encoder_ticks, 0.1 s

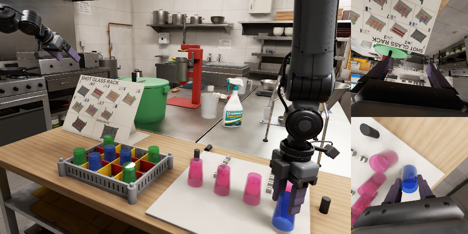R joints 45 83 -121 83 -15 2 -37, 153 -618 940, 0 0 -100, -76 -65 0, 42. L joints -29 56 -2 138 -13 -53 66, 423 309 1216, 77 0 -64, 0 100 0, 94. Torso joints 716. Base. Camera -406 -550 1307, 88 36 -31, 38 -92 3
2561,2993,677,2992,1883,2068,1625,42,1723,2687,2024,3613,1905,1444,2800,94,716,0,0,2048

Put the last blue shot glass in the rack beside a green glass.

2603,3080,715,3086,1805,2040,1588,28,1723,2687,2024,3613,1905,1443,2800,94,716,0,0,2048
